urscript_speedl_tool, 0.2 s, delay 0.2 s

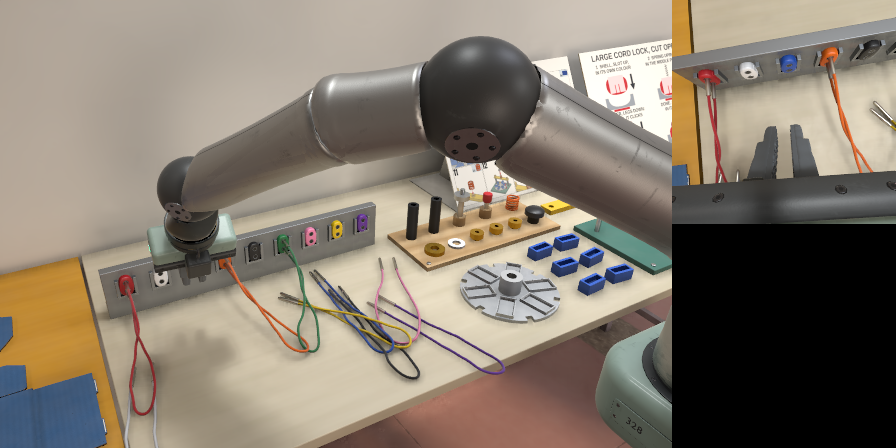R -216 492 717, -19 86 46, 92 0 39, 12. Camera 606, 0 49 87, 100 0 0

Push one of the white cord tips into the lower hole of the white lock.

speedl(in_tool([-0.161, -0.134, -0.052, -0.08, 0.00, 0.14]), a=5)
rq_move(226)
